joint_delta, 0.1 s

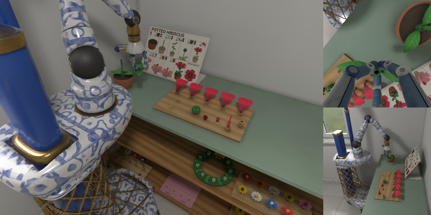R joints -62 36 -57 123 44 44 -42, 428 95 170, 1 -1 -100, 95 31 1, 10, tips 0 -6 147, 6 5 146, -22 13 147. Torso joints 582. Camera -336 -548 669, 67 43 -61, 54 -84 0

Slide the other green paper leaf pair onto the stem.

R423521463440490565681490t500504499i496496497m504497499
